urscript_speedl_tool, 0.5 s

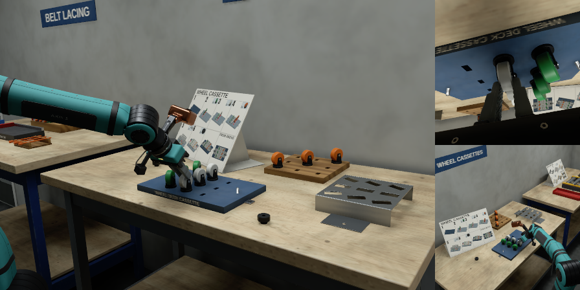R -113 346 1127, 40 77 50, -78 0 62, 17. Camera 420, -1 23 97, 100 4 0

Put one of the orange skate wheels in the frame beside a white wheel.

speedl(in_tool([-0.012, -0.001, -0.018, 0.00, 0.01, 0.00]), a=5)
rq_move(163)
